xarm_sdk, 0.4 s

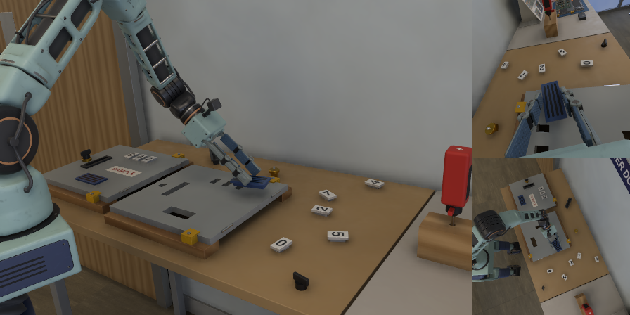R 564 75 105, 37 -60 -71, -86 -51 -2, 44. Base. Camera -40 -797 533, 52 78 -34, 82 -57 -7
arm.set_servo_cartesian([564.1, 75.0, 105.1, -178.7, -44.9, -60.4])
arm.set_gripper_position(273)
base.move(0.0, 0.0, 0.0)

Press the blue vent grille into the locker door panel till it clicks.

arm.set_servo_cartesian([449.1, 78.1, 101.4, -179.4, -44.8, -67.0])
arm.set_gripper_position(219)
